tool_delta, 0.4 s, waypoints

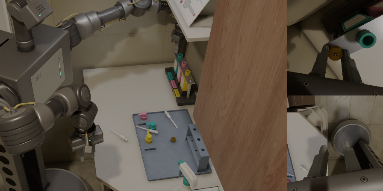R -138 1051 829, 0 100 0, -90 0 -44, 28. L 260 1164 1678, 0 100 0, -52 0 -85, 25. Base. Camera 1327, 4 67 74, 100 -6 0

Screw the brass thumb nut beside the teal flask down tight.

R501500501500500500500 L503501500500500536515 B500500499
